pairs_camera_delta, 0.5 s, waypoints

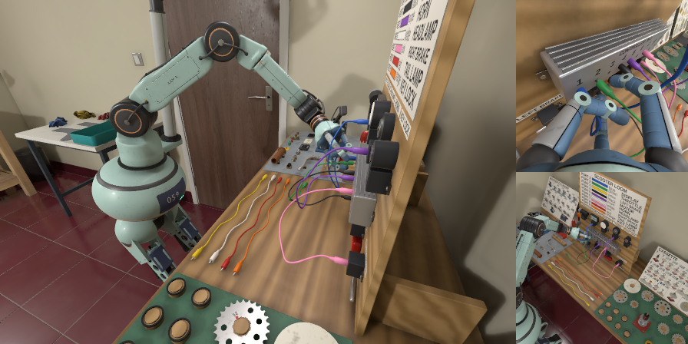R 259 -34 664, 34 74 -58, -92 38 -5, 32, tips 0 29 102, 19 11 145, -20 10 145. Base. Camera 1305, -4 -88 -48

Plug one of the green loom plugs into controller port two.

position x=-6 y=-1 z=+2 rotation rx=-0.7 ry=-0.8 rz=-2.7 grip=-4 thumb thumb_x=+0 thumb_y=+0 thumb_z=+0 index index_x=-3 index_y=-1 index_z=+1 middle middle_x=+3 middle_y=+0 middle_z=+1
